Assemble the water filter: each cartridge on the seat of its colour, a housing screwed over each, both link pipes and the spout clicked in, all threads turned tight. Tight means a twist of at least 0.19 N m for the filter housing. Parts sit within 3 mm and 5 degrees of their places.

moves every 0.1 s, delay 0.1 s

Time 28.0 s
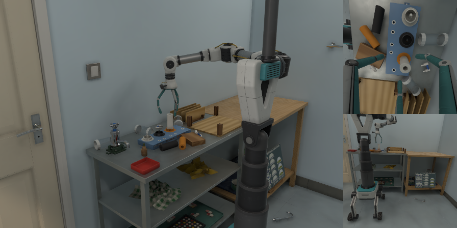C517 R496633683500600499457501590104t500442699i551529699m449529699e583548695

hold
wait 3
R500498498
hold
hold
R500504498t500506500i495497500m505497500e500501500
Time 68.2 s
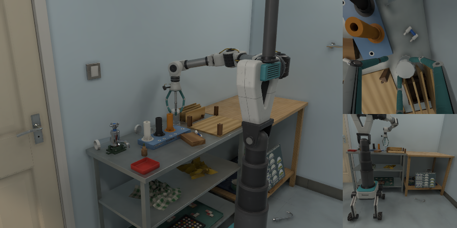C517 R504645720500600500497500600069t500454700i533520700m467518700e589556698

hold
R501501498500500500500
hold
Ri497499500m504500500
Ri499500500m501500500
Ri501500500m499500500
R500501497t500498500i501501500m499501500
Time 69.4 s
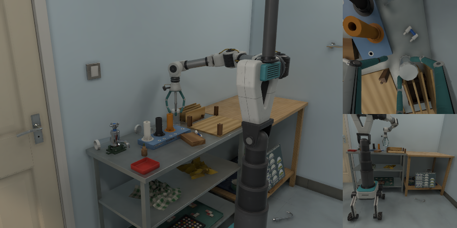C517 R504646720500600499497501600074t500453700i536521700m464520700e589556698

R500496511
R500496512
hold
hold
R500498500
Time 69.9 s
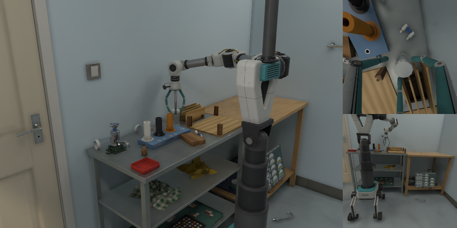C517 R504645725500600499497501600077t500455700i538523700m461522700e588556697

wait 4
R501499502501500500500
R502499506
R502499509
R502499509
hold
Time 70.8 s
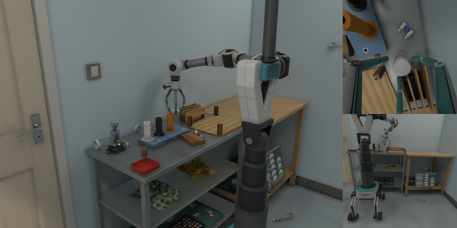C517 R504645727500600500497500600077t500455700i538523700m461522700e587557697

R501498502
hold
R500498499
hold
hold
Rt500506500i495497500m505497500
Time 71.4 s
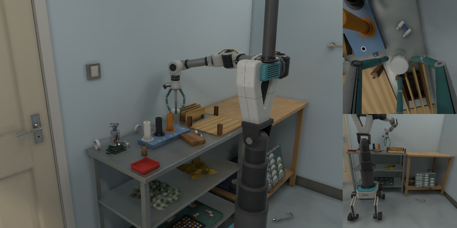C517 R504645729500600500497500600077t500455700i538523700m461522700e587557697

Rt500511500i490494500m510494500
Rt500504499i495497499m505497499
Rt500508498i489493497m511494497
Rt500504500i498498500m503498500
Rt500505500i495496499m506497499
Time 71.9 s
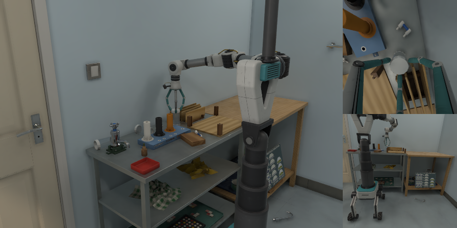C517 R504645728500600500497500600055t500465699i529517699m471517699e587557697

Rt500509499i489493498m510494498
Rt500513497i482489495m517490495
Rt500513497m516491496
Ri484490496m515491496
R500495498
R500490498500499500500t500511498i485491496m514491497
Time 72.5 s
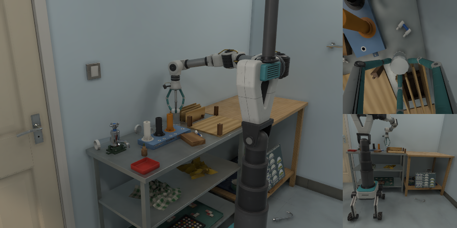C517 R504645728500600500497500600052t500466699i528517699m473516699e587557697

R500479496500496500500m513492497
R499466493500491500500
R497454485500485500500
R495447475500478500500t500510498i486491497
R493446465500472500500m513492497
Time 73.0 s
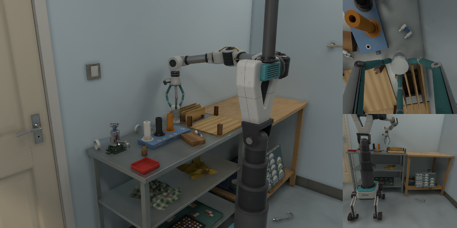C517 R503634726500600500486500599052t500466699i528517699m473516699e588550697

R492448457500468500500i487491497
R491452452500465499500
R489456448499464499500m512493497e495476494
R488460445499464499500
R488463442499466500500
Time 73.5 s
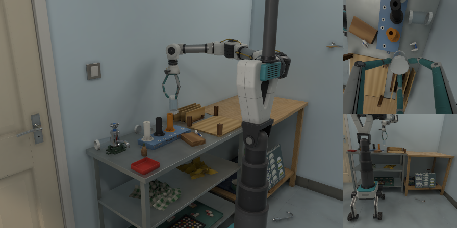C517 R500614708500600500442500582053t500466699i528517699m473516699e588539696

R488471444500471500500t500509498m511493497
R490480449500477500500
R492493460500483499500
R495503474499489500500t500511498i486491496m512492497
R498508486499494500500i485490496m514492497
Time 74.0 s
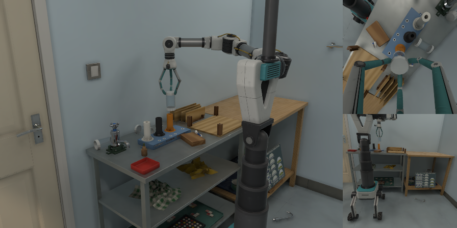C517 R495606688500600500417500555053t500466699i528516699m473516699e584535693

R499506494499497500500t500512498
R500502497
Rt500511498i485491496m513492497
Ri486491496m512492497
hold
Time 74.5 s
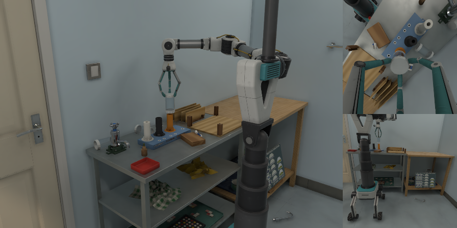C517 R495608686501600499415501552052t500466699i528516699m473516699e584536693

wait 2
R500503499501500500500t500510498i487492496m511493497
R500509499502500501500
R500518499
R500526499i486491497m513493497
R500534499501501500500t500511498i486490496m514492496
R500538499
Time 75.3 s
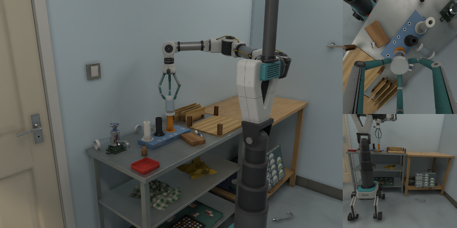C517 R495615686500600501415499552052t500466699i528517699m473516699e584540694

R500539498
R500536498
R500531498
R500525499
R500519498
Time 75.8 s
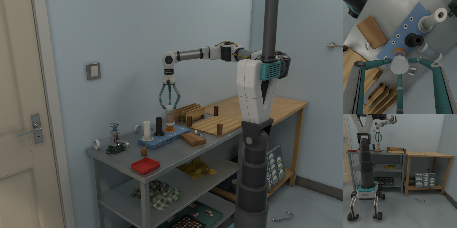C517 R495630686500600501415499553052t500466699i528516699m473516699e583547694

R500514498
R500510498
R500507499i485491496m512492497
R500504499
hold
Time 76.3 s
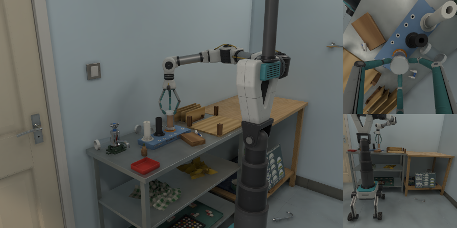C517 R495635686500600501415499553052t500466699i528516699m473516699e583550694

hold
R500501498500521500500e501499500
R500501498500543501500
R500501498500560501500
R500501498500567501500m513491496
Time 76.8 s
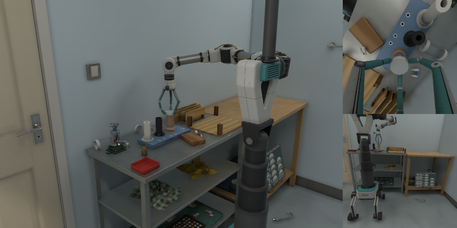C517 R495636686499600501432499574052t500466699i528516699m473516699e583549694

R500501498500569501500
R500501498500569501500e498496499
R500501498500569501500t500512497i485490496m515491496
R500501498500569501500
R499501498500569501500
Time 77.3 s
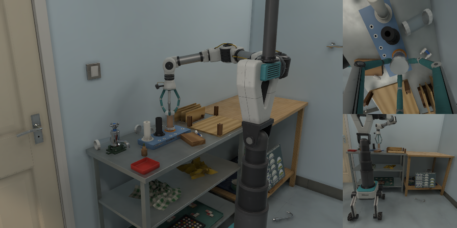C517 R495636686500600501522499597052t500467698i527517699m472516699e582547694

R499501498500569501500i484489496
R499501499500569501500m515490496
R499501499500569501500
R499501499500569501500e499495500
R499501499500569501500
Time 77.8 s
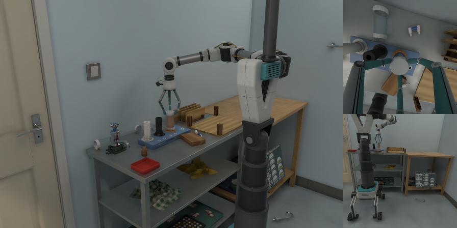C517 R495636686500600501593500536052t500467698i527517699m472517699e582546694

R499501499501569501500
R499501499501569501500
R499501499501569501500
R499501500500569501500
R499501500500569502500
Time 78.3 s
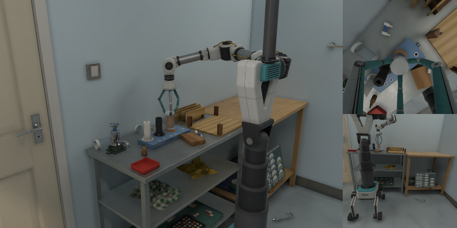C517 R495636686500600501582501443052t500467698i528517699m473517698e581544693

R499501500500569502500
R500501500501569501500
R500501500501569501500e497494498
R500501500501569501500
R500501500500569501500
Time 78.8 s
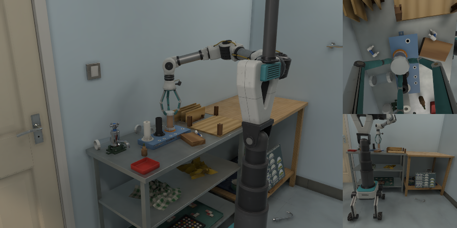C517 R495636686500600501499501400052t500467698i528517699m473517698e581542693

R500501500500569501500
R500501500500569501500
R500501500501569501500
R501501500501566501500i483490496m513489497
R501501500500547500500e498495498
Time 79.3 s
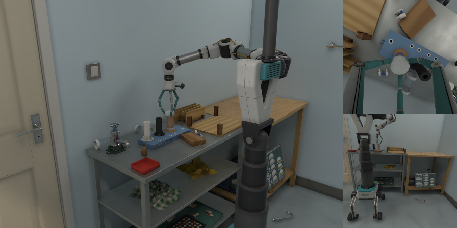C517 R495636686500600501417500445052t500466698i528516699m474516698e581540692

R501501499500526500500
hold
hold
hold
hold
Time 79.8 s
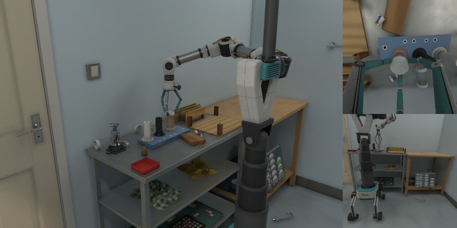C517 R495636686499600501403500474052t500466698i528517699m473516699e581539692

R501501499501499499500t500506499i491495498m507495498
R501501499501494499500t500501500i500500501m500500501
R501501499501474499500t500499500i501500500m499500500
R501501499500453499500t500498500i501500500m499501500
R500500499500437499500t500498500i502500500m499501500
R500499499500431499500t500498500m499501500
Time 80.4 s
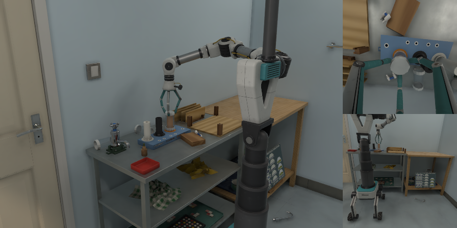C517 R495637686500600501417501445057t500464698i530518699m471517699e581540692

R500498499501429499500t500499500m499501500
R501499498501428499500t500501500
R500499498500428499500t500501500
R500499498500428499500
R500498499500428499500i501501500m498501500
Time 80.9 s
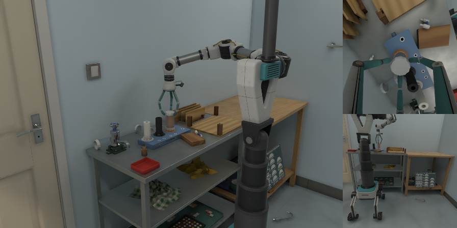C517 R495637686500600501503501400059t500464698i531518699m470518699e581543693

R500499499500428499500t500499501i502501500m497501500e501504501
R500499498500428499500t500498501
R500499498501429499500
R500499498501428499500
R501499499500428499500t500499500
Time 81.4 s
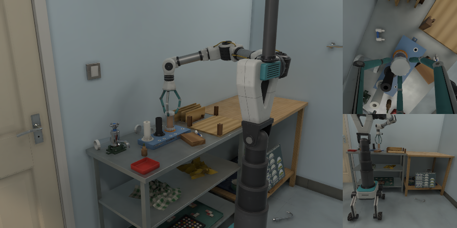C517 R495637686500600501587501451063t500462699i533519699m467519699e582545694

R500498499500428499500
R500498499500428499500
R500499498500428499500
R500499498500428499500
R500499498500429499500e500503500
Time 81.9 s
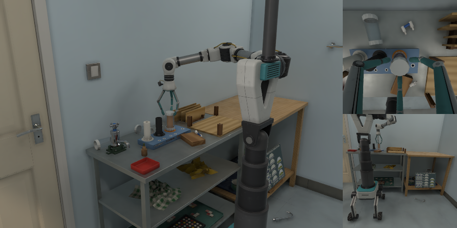C517 R495637686500600501587499549063t500462699i533519699m467519699e582548694

R500499499500429499500
R500499499500428499500
R501500498500428499500
R500499498500428499500
R500498499500428499500
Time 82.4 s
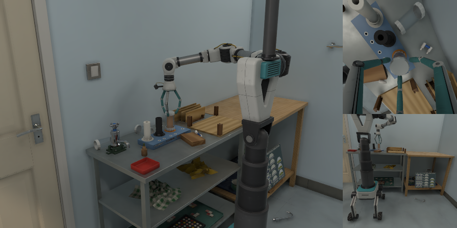C517 R495637686500600501503499600063t500462699i533519699m467519699e582549694

R500498499500428499500
R500499499500428499500
R500499498500428499500
R500499498500432499500
R500499498500451499500
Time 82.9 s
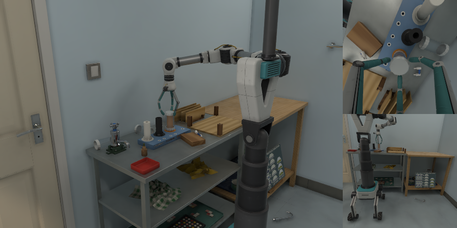C517 R495637686500600501416499555063t500462699i533519699m467519699e583550694

R501499499500473500500
hold
hold
hold
hold
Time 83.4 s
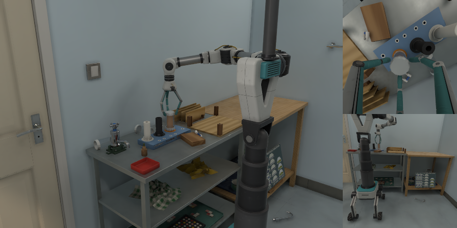C517 R495637686500600501403499524063t500462699i533519699m467519699e583551695

R500499498501502500500t500505500i496497500m504498500
R500499498501503500500
R500498498500505500500
R500498499500508500500t500502500i496498500m503498500
R500499499500526500500t500508498i490495497m509495498
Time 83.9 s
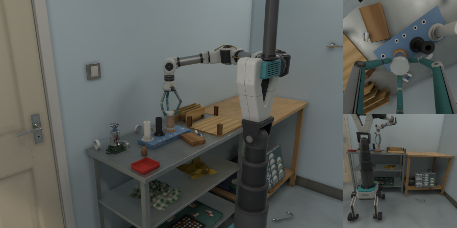C517 R495637686500600501404499529056t500465699i530517700m471517699e583551695

R500499499500546500500t500513497i483491495m515491496
R500499499500562501500t500513497i482491495m515491496
R500499499500569501500i484492496
R500499499500571501500m513491497
R500499499500572501500t500511498i485493497
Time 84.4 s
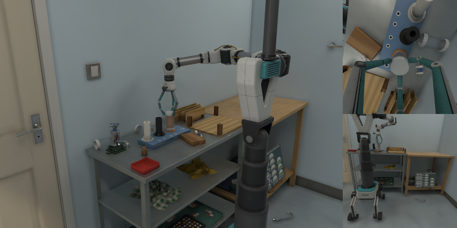C517 R495637686500600501454499589052t500467699i528516699m473516699e583551694

R499499499501572501500i486493497m512492497e498496499
R499499499501572501500t500510498
R500499498501572501500i488494497m512493497
R500499498500572502500i489494497m512493497
R500499499500571502500
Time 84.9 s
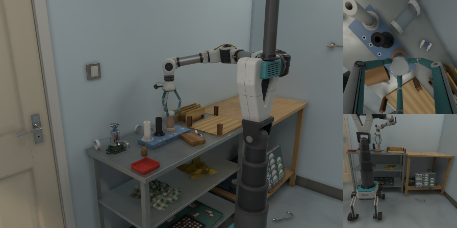C517 R495637686500600501552499585052t500467699i528516699m472516699e582549694

R500499499500571501500t500509498
R499499499500572501500
R499499499500572501500
R499499499501572501500e499495499
R500499499501572501500t500509499i488491497m514491497
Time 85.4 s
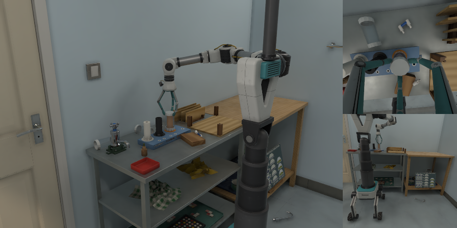C517 R495637686500600501600500500053t500467698i528517699m472517699e582549694

R500498499501572501500t500510498i487491496
R500499499501572501500
R500499499500571501500t500509498i487492497m512491497
R500499499500571501500t500508498i488492497
R500499499500571501500
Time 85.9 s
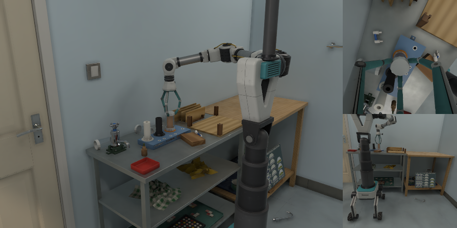C517 R495637686500600501552501415052t500468699i528516699m472517699e582548694

R500499499501572501500m511491497
R499499499501572501500
R499499499501572501500m512491497
R500499499500572501500e498494499
R500499499500572501500t500510498i485492496m512490497
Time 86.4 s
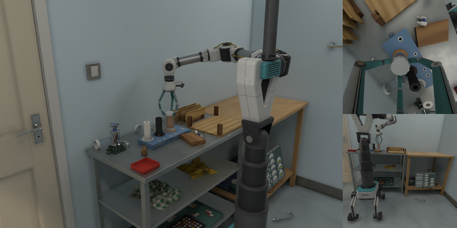C517 R495638686500600501454501411053t500467699i529516699m473517699e582546694

R500498499500572501500m512490497
R500499499500568501500t500511498i484492496
R500499499500549500500
R500498499500527500500
hold
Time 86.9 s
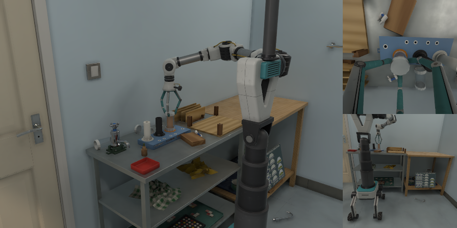C517 R495638686500600501404500472052t500467699i529516699m473516699e582544693

Rt500510498i485493496
hold
hold
R500498499501498500500t500505499i493497498m506495498
R500498499501493500500t500501500i500500501m501500500
R500498499500474500500t500499500i501500500m499501500
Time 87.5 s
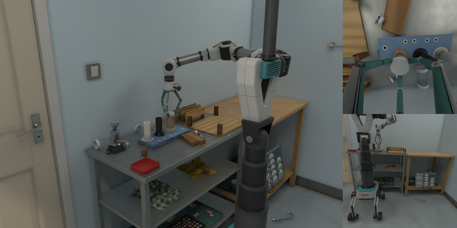C517 R495638686500600501404500472054t500466699i529516699m472516699e582544693

R500499499500454499500t500498500i501500500m499501500
R500499499500438499500t500498500i501501500m498501500
R500499498500431499500t500497500i502500500m497501500
R501499498500428499500t500499500
R501499498501428499500e499502500
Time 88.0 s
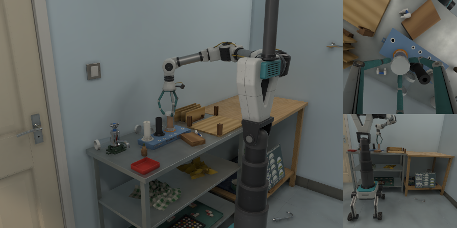C517 R495637686500600501453501412060t500463699i532518700m469518699e582546694

R500499498501428499500i501501500m499501500
R500499498501428499500t500499501m498501501
R500499498500428499500
R500499499500427499500
R500499499500427499500
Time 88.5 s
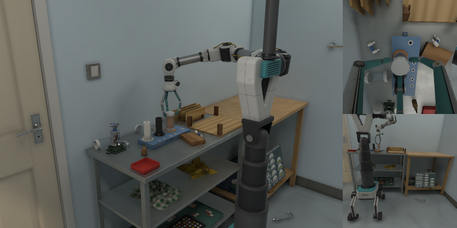C517 R495637686500600501552501414063t500462700i533518700m467519700e582547694

R500499498500428499500
R500499498500428499500
R500499498500428499500
R500499499500428499500
R500498499500428499500
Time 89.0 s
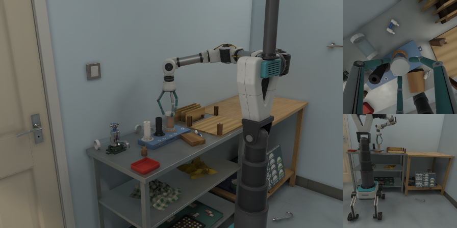C517 R495638686500600501600500500063t500462700i533518700m467519700e582549694

R500499498500428499500
R500498498500427500500e501502501
R500499498500427500500
R501498499500428500500
R501498499500428499500
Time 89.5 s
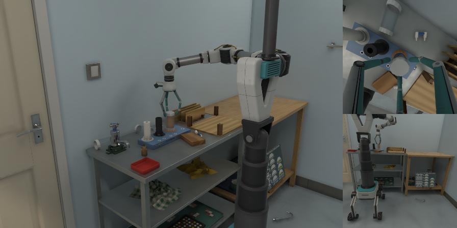C517 R495637686500600501551499586063t500462700i533518700m467519700e583550694

R500499499501428499500
R500499499501428499500
R500499498501428499500
R500499498500428499500e500501500
R500499498500428499500
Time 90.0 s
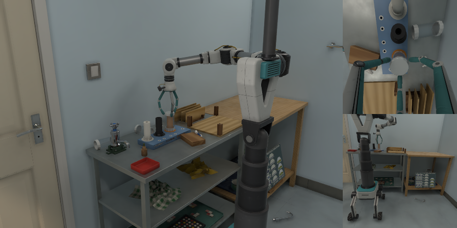C517 R495637686500600502452498588063t500462700i533518700m467519700e583551694

R500499499500428499500
R500498499500431499500
R501499499500450499500
hold
hold
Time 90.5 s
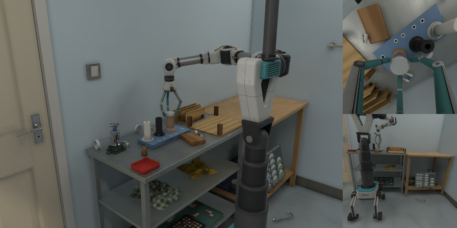C517 R495638686500600501403500524063t500462700i533518700m467519700e583552695

hold
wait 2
R500498498501501500500t500505500i496498500m505497500
R500498498501503500500
R500498498500504500500t500502500i498499500m502499500
R500499499500509500500t500506498i492496498m507496498
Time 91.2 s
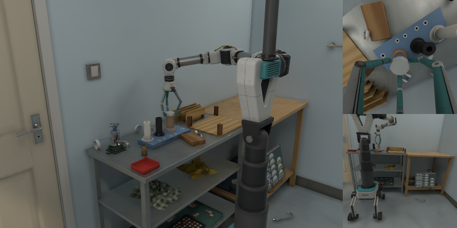C517 R495637686500600502403499524056t500466700i530517700m471517700e583551694

R500499499500527500500t500511497i486492496m513493496
R500499499500547501500t500513497i483491496m515491496
R499499498500562501500m513492497
R499499498500569501500e498497499
R499499499500571501500t500511498i486492497m512493497
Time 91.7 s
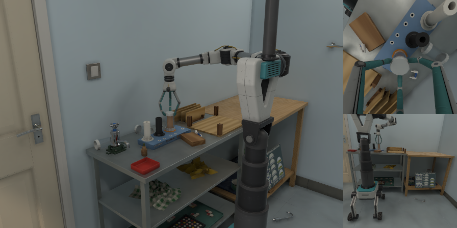C517 R495638686500600501428499570052t500467699i528516699m473516699e583551694

R500498499500572501500i487492497
R500499499501572501500t500510498i489493497m512494497
R500499499501572501500m511495497
R499499499501572501500m510495498
R499499499500572501500t500509499i490493498
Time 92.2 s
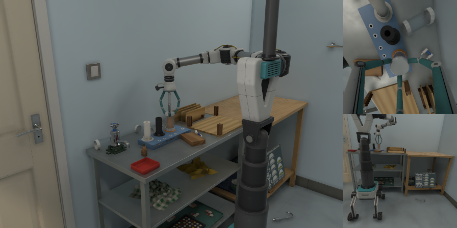C517 R495638686500600501522499597052t500467699i528516699m472516699e582550694

R499499499500572502500m511494498
R499499499500572502500t500509498i489492497e499496500
R500499499501572501500i490492497
R499499499501572501500t500507499i491493498m509495498
R499499499501572501500t500506499i492493498m508495498
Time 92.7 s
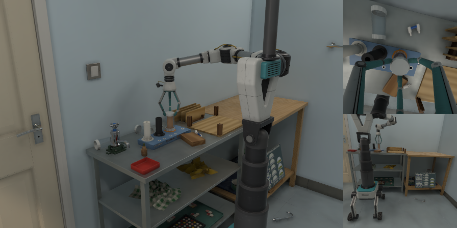C517 R495638686500600501595500531053t500467699i528517699m472516699e582549694

R500499500500572501500
R500499500500572501500
R500499500500572501500t500505499i492494498m507495499
R500499499501572501500
R500499499501572501500
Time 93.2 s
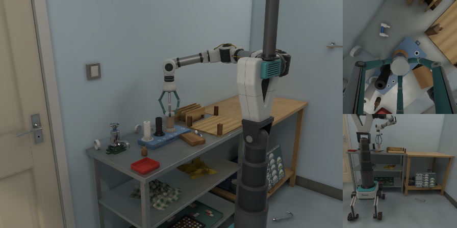C517 R495638686500600501576501435053t500467699i529517699m472517699e582548694

R500499499501572501500
R500499499500572501500e498494499
R500499499500572501500
R500499499500572501500
R500499499500572501500
